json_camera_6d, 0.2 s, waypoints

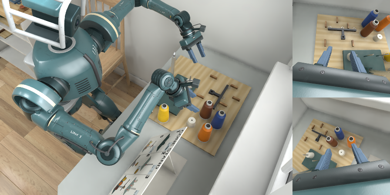R 190 20 932, 65 39 65, 6 83 -55, 58. L 264 -200 1182, 46 83 31, -73 55 -40, 52. Base. Camera 1770, -1 -58 -81
{"right": {"position": [0.190, 0.020, 0.932], "rotation": [0.761, -0.395, -0.515, 0.058, 0.831, -0.553], "gripper": 0.058}, "left": {"position": [0.264, -0.200, 1.182], "rotation": [0.504, 0.046, -0.862, -0.732, 0.553, -0.398], "gripper": 0.052}, "base": [0.000, 0.000, 0.000]}

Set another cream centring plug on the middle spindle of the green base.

{"right": {"position": [0.205, 0.032, 0.983], "rotation": [0.810, -0.322, -0.489, -0.023, 0.817, -0.576], "gripper": 0.058}, "left": {"position": [0.264, -0.200, 1.182], "rotation": [0.504, 0.046, -0.862, -0.731, 0.553, -0.398], "gripper": 0.052}, "base": [0.000, 0.000, 0.000]}
